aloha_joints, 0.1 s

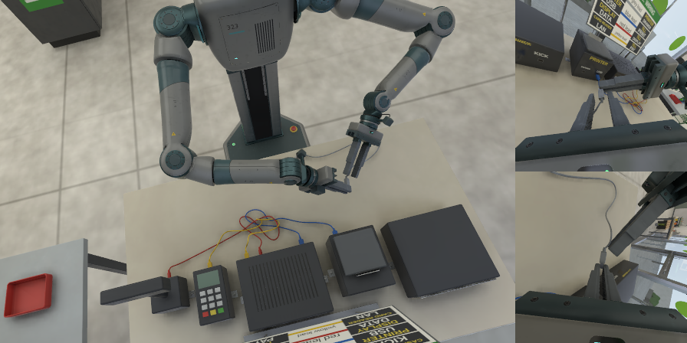R joints 71 15 -90 91 71 -38 -89, 625 191 974, 17 73 -66, 16 64 75, 7. L joints 34 68 -64 128 10 -26 101, 575 225 987, 72 -54 -44, -16 -74 65, 31. Torso joints 803. Base. Camera 952 -88 2010, -42 0 -91, 22 97 -10
[0.601, 1.193, -1.124, 2.239, 0.175, -0.457, 1.760, 0.24, 1.242, 0.259, -1.563, 1.592, 1.238, -0.655, -1.548, 0.05, 0.803, 0.000, 0.000, 0.000]

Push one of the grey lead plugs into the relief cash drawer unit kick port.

[0.625, 1.144, -1.140, 2.200, 0.188, -0.468, 1.737, 0.24, 1.249, 0.259, -1.575, 1.575, 1.284, -0.615, -1.615, 0.00, 0.803, 0.000, 0.000, 0.000]
